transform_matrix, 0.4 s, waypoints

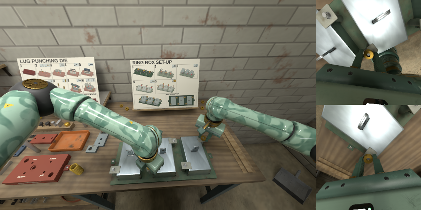R 435 -255 85, 0 0 -100, 63 78 0, 25. L 311 22 80, 0 0 -100, -69 -72 -1, 30. Base. Camera 138 -4 571, 75 -4 -65, -5 -100 0
right matrix: -0.780 0.626 0.004 0.435 0.626 0.780 -0.004 -0.255 -0.005 0.000 -1.000 0.085; gripper: 0.025
left matrix: 0.723 -0.690 0.003 0.311 -0.690 -0.723 0.005 0.022 -0.001 -0.005 -1.000 0.080; gripper: 0.030
base: 0.000 0.000 0.000

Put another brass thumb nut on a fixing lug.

right matrix: -0.765 0.644 0.003 0.435 0.644 0.765 -0.004 -0.255 -0.005 -0.001 -1.000 0.086; gripper: 0.040
left matrix: 0.723 -0.690 0.002 0.311 -0.690 -0.723 0.006 0.022 -0.002 -0.006 -1.000 0.082; gripper: 0.040
